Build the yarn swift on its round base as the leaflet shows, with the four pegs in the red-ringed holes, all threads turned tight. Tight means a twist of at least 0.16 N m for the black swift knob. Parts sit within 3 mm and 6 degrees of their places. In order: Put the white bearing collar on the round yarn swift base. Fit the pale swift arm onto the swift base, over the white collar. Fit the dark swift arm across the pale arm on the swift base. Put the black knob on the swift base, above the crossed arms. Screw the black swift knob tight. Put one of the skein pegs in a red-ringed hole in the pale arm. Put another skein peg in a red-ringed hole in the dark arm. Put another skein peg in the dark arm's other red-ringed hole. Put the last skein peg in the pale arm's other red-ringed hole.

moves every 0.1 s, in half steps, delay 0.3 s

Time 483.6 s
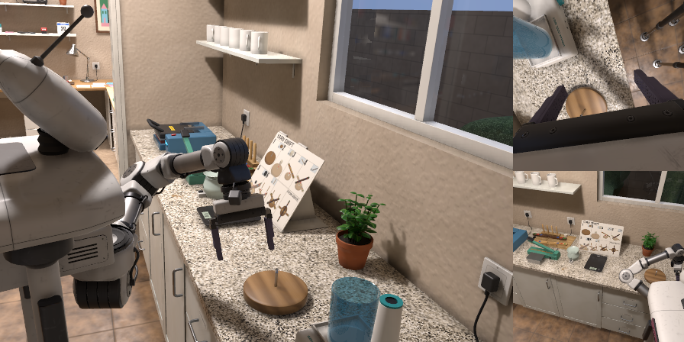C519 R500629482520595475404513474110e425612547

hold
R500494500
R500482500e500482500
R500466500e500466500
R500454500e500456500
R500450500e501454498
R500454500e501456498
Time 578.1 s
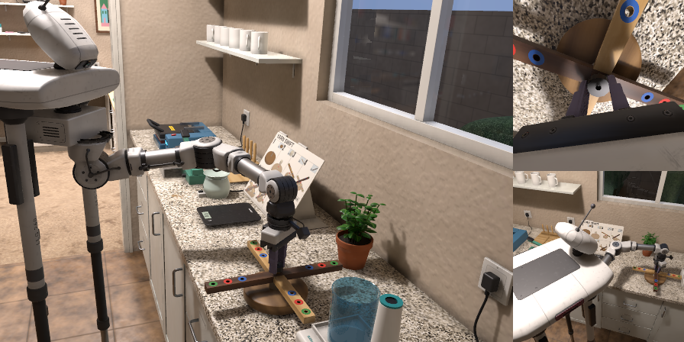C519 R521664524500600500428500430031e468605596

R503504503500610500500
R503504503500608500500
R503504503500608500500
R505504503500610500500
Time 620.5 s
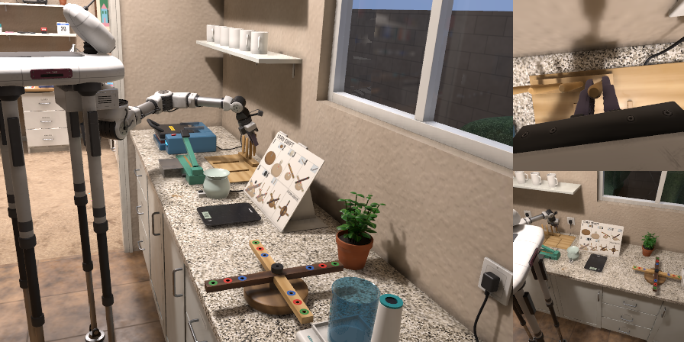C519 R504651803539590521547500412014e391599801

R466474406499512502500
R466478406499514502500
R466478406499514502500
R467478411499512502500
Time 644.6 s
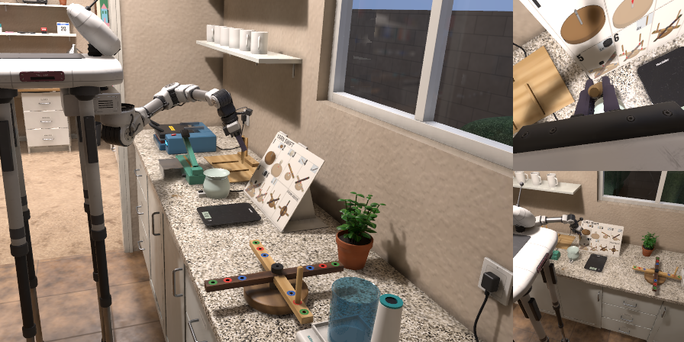C519 R496634698544590503505500400014e417590762

B498457443
B498457443
B498456443
B498457444
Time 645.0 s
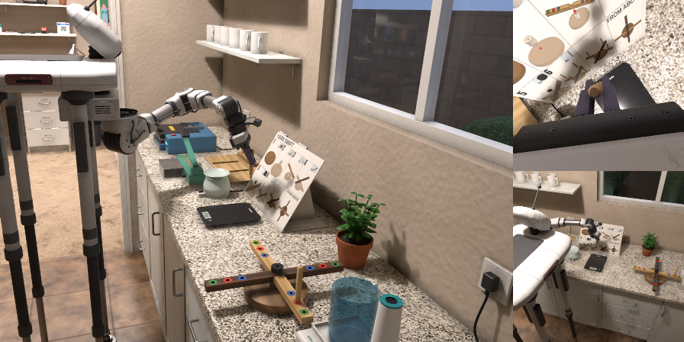C519 R504634651544590496489501401014e437590726

B498458444
B498459446
R500500500498500498500 B498461449
R500500500 B499463452
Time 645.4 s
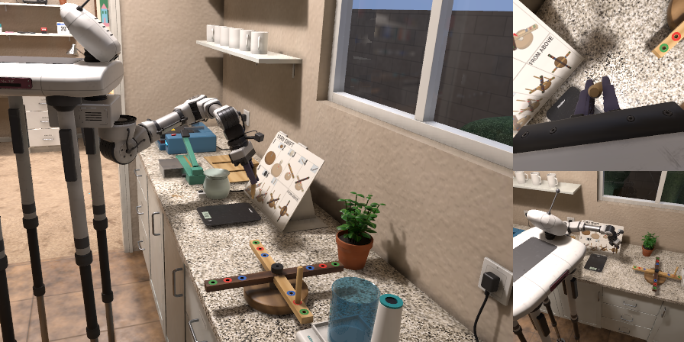C519 R505634600542590488472501404014e451590687

B499466455
B499469459
B499472464
B499476468
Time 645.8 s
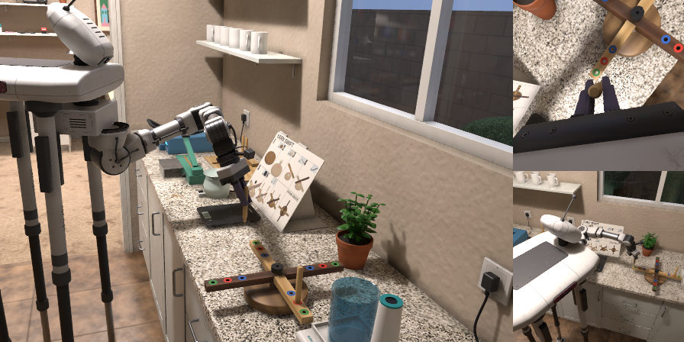C519 R497634556541589481457500410014e457590651

B500480473
B500484479
B500488485
B500493491
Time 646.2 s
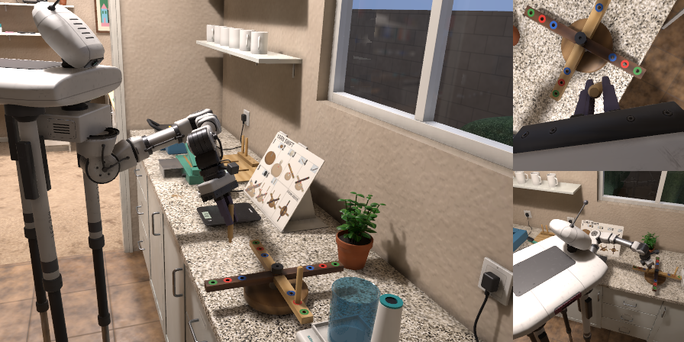C519 R488634526538589477448500415014e458590627

hold
hold
hold
hold
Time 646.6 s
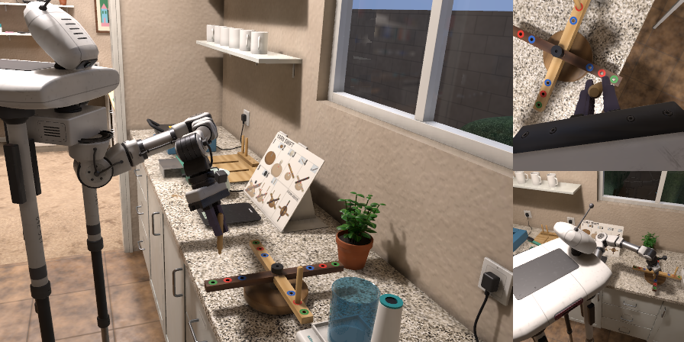C519 R484634515538589475445500417014e458590619

hold
R502514498
R502532498500498500500
R501548496
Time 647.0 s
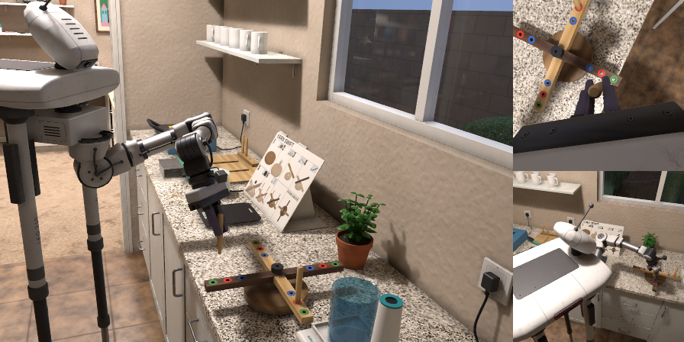C519 R484634516537589475445500417014e458590620

R503556493500498500500
R503552495
R502538498
R500520500
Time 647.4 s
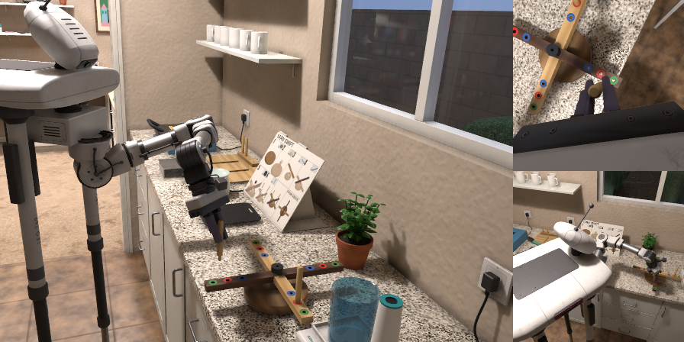C519 R484642515538589476445500416014e460594619

hold
hold
hold
hold
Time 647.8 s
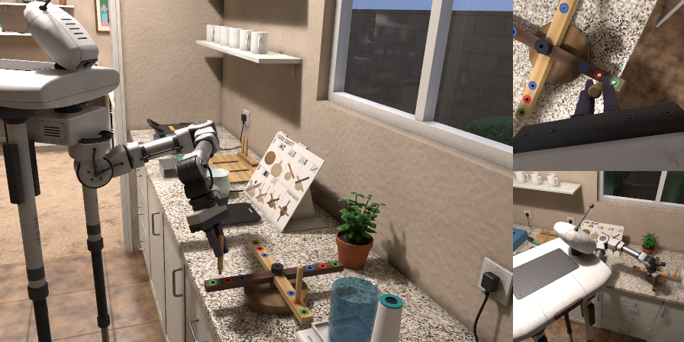C519 R485649514538589476446500416014e460596618

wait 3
R511500495
R523500491
R522502489
R518502490
R511502493
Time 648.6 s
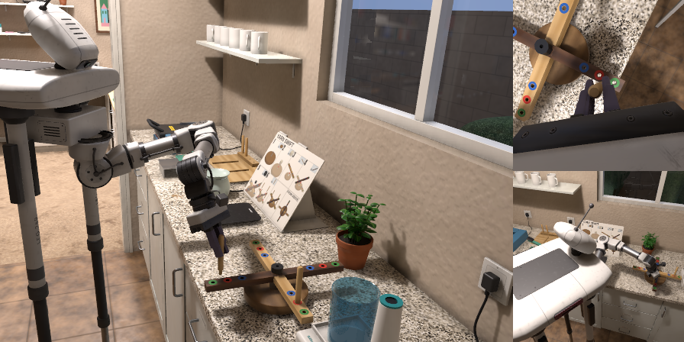C519 R486648514538589476446500416014e461596617

R507504496
R504506499
R500510500
R498514500
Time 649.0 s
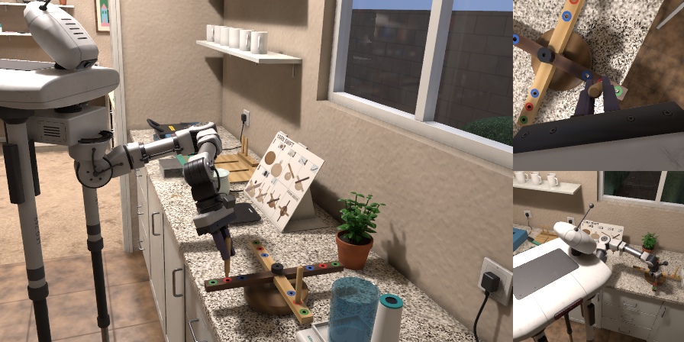C519 R490649512538589476446500416014e462597616

R500518500
R500518500
R500516500
R500510502
